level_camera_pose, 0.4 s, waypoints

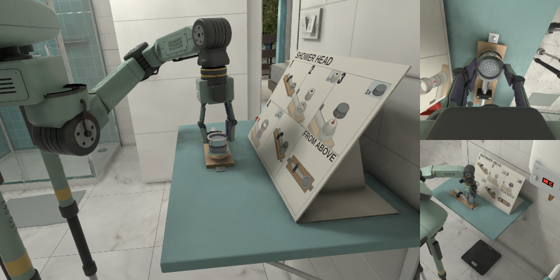R 4 249 637, 0 100 0, -97 0 -22, 56. Camera 327, -2 38 92, 100 6 0
R501562409500600500403500478056

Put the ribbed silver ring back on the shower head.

R501566409500600500400500498047
